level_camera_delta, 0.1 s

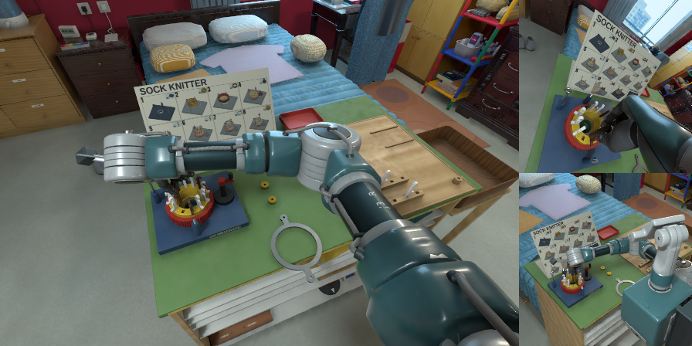R -206 478 396, -1 100 0, 15 0 99, 0, tips 15 37 125, 16 57 126, 7 44 66, -10 41 60, -21 41 54. Base. Head -20 47. Camera 649, 0 73 68, 100 0 0

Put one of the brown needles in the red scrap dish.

R499482499500500500501t501508498i501492498m500500500r500500500l500500500 B500500500
